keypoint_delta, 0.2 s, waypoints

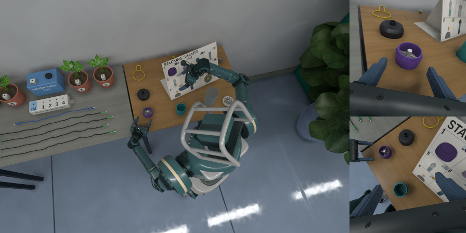R 78 1091 677, -48 87 8, 14 -1 99, 106. L -171 1348 520, 23 37 90, 97 -1 -25, 81. Base. Camera 2194, 3 93 38, 100 -3 0

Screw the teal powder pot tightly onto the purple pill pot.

R482546490569516472497516472 L500500500519500496481501505 B500500500
